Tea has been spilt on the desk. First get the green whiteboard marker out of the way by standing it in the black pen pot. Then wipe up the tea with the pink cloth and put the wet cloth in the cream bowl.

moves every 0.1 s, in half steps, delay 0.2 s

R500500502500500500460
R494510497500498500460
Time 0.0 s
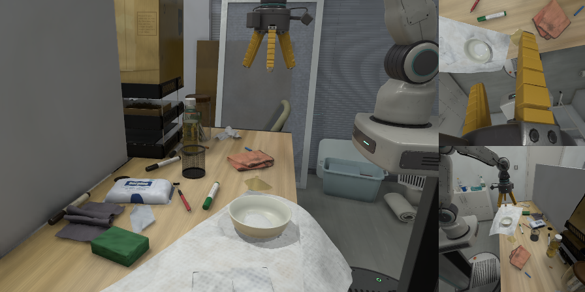C519 R530515458500600500511500599101e592429460

R483524491500494500460
R467544482500488500460
R452562473500484500460
R446574465500482500460
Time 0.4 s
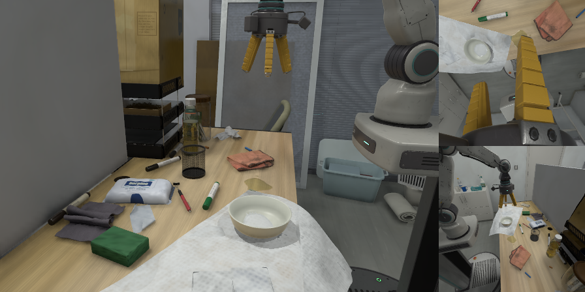C519 R528518457500600500508500600090e589430460

R444578463500480500462
R444580463500480502500
R444580465500480502500
R446580465500480502500
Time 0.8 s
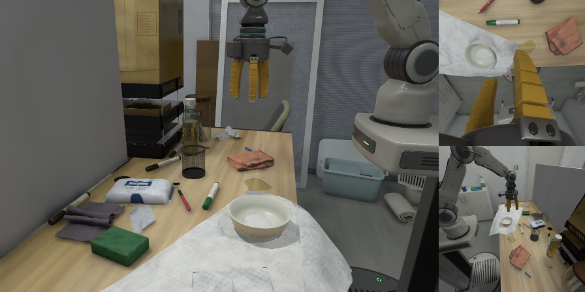C519 R515536448501600500492500600053e571441455

R445582467500482502500
R449584468500482502500
R453588471500484502500
R456588473500486502500
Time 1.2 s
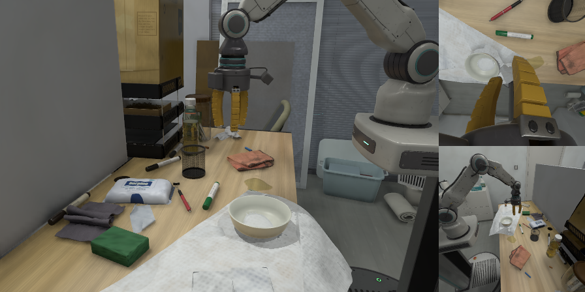C519 R504551441501600500480500598042e561452451

R462588476500486502500
R471574482500488502500
R482554488
R491530494500498502500
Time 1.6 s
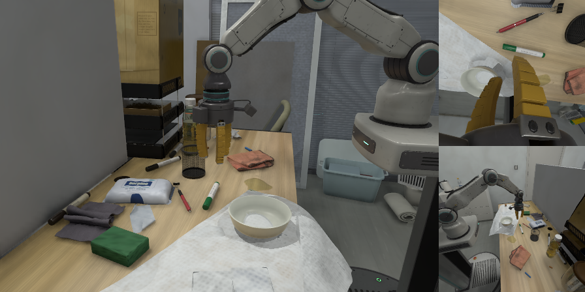C519 R496570435501600500469500595042e550469447

hold
R500500502
hold
hold
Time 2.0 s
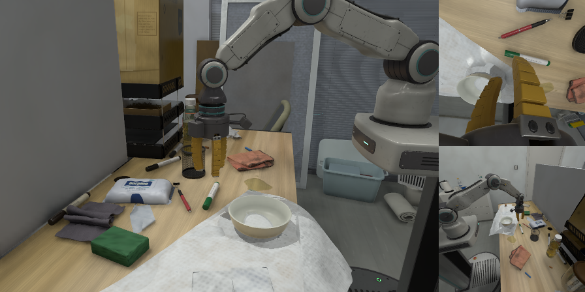C519 R494576434500600500468500595042e547476445

hold
hold
R502498502
hold
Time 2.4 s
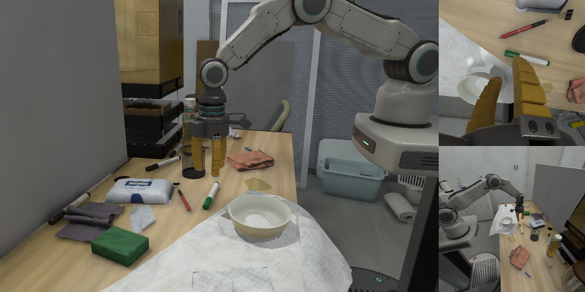C519 R494576434500600500468500595042e547476445

R501498504
hold
hold
R500516500500498500500
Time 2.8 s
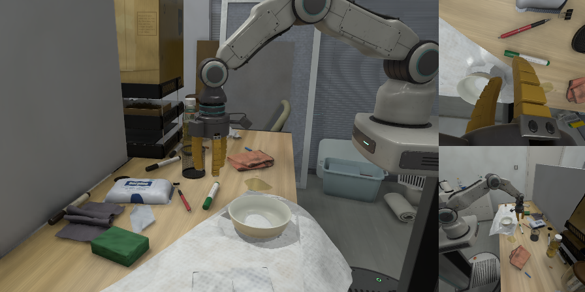C519 R494576434500600500468500595042e547476445

R500536500
R500558500
R498570500500500500500
R500576500
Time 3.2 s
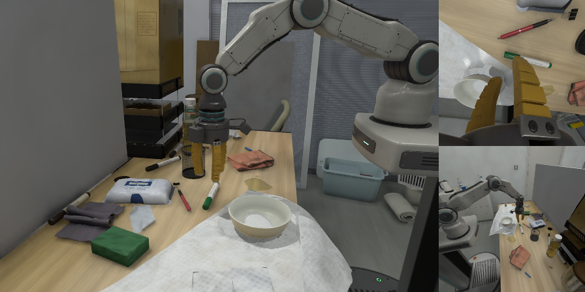C519 R493581434500600500467500594042e546479445

R500570500
R502554502
R502536502
R502524502
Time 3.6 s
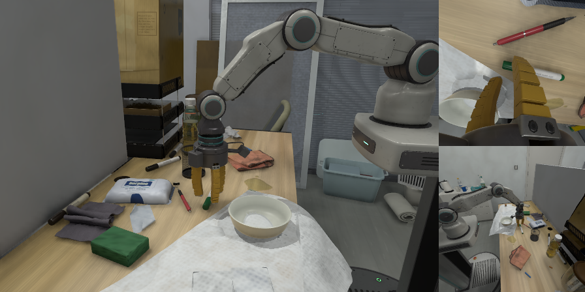C519 R493596434501600500467500594042e542490444

R500520500
R500512500
hold
R502500502
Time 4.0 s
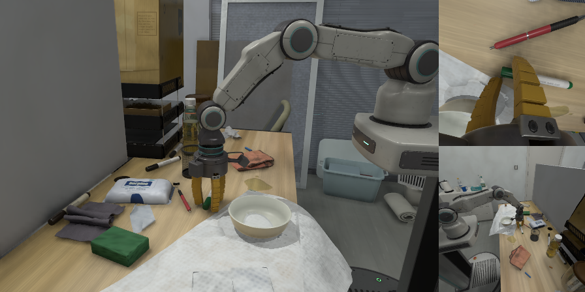C519 R493602434500600500467500594042e541496444

hold
hold
hold
R502502502
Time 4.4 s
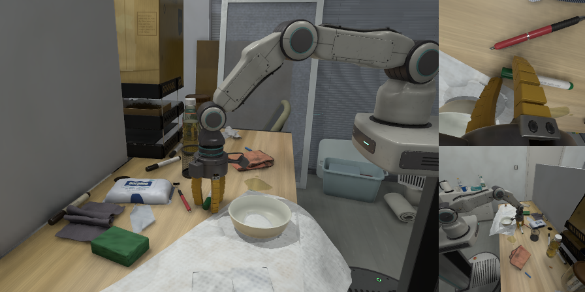C519 R493602434500600500467500594042e541496444

R502508502
R502512502
R500500502
hold
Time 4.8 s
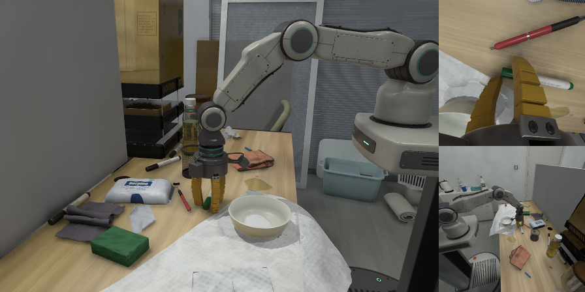C519 R493602434500600500467500594042e541496444

hold
R502500502
hold
hold
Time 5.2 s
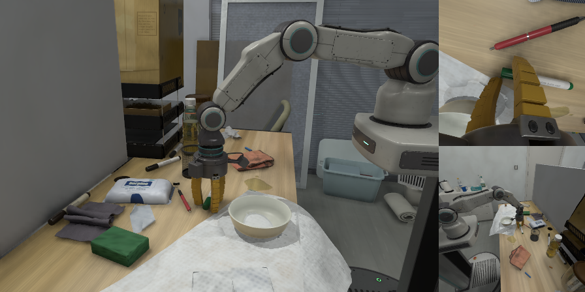C519 R493602434500600500467500594042e541496444

R502498502500500500490
R502496502500500500490
R500494502500500500460
hold
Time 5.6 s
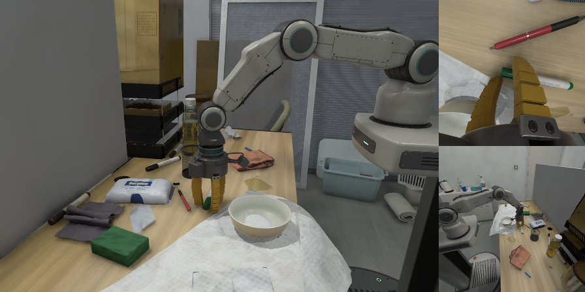C519 R493602434500600500467500594042e541496444

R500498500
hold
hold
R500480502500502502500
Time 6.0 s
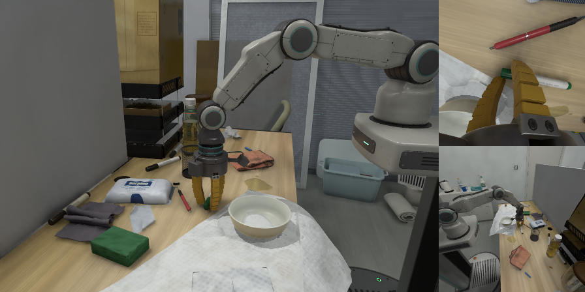C519 R493601434500600500467500594027e541496444

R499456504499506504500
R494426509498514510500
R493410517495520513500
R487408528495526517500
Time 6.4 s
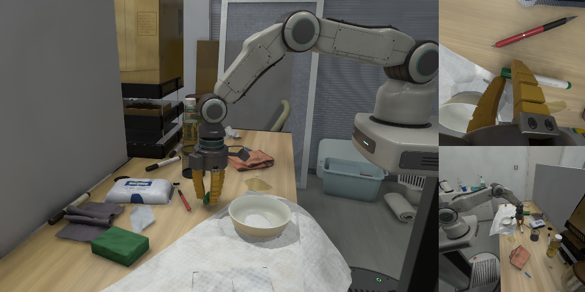C519 R493593435497600499472500596027e543487445

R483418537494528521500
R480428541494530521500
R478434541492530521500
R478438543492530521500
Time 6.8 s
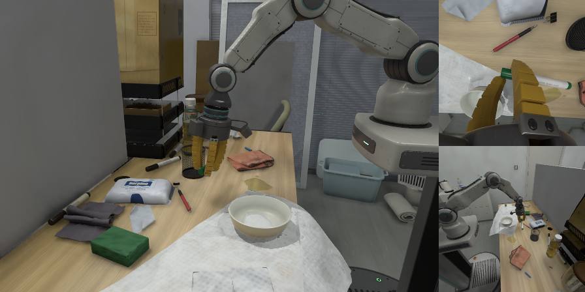C519 R489575441482598497492501600028e549470450

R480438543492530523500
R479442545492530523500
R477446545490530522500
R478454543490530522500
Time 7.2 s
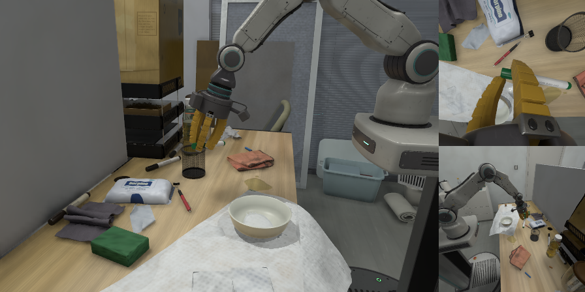C519 R485564448467594497511507599028e553462454

R480458543490528522500
R480464543490528522500
R480468543488528522500
R480474543488528522500
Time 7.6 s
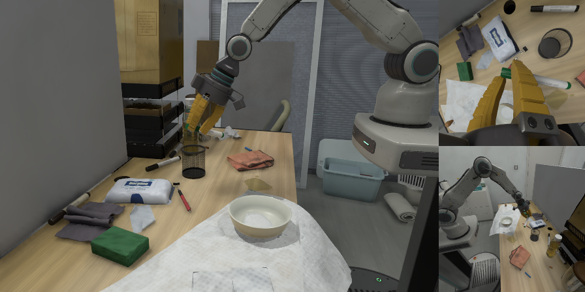C519 R480554457452588499530518594025e557455459

R480478543487528524500
R480482543487526524500
R480484543485526524500
R480488543485526524500
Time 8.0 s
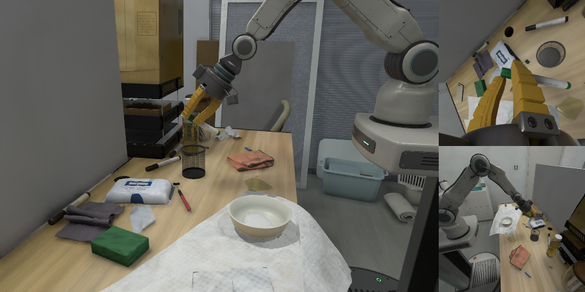C519 R475548467436577503545535582025e559452464

R480490541485524526500
R480494543485524526500
R480496543483524525500
R480498543483522527500
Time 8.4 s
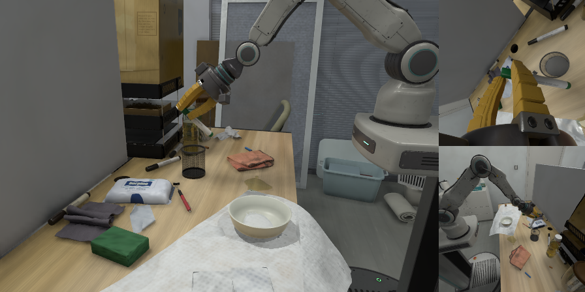C519 R471546474425566507551550570025e559454466

R482500541483522527500
R482502539483520525500
R482502539483518523500
R486500532486514520500
